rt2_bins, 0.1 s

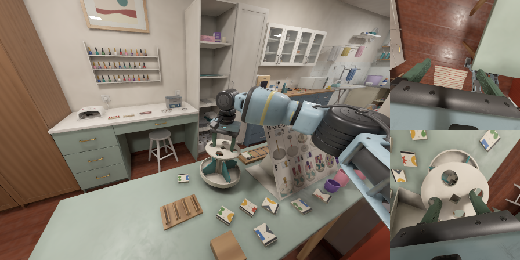R 612 -325 157, 0 0 -100, 75 66 -1, 66. L 344 429 169, 1 0 -100, 0 -100 0, 110. Base. Camera 215 -34 474, 83 -33 -44, -37 -93 0

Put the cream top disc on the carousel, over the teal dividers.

0 126 130 124 128 128 128 125 128 128 128 128 128 128 0 128 128 128
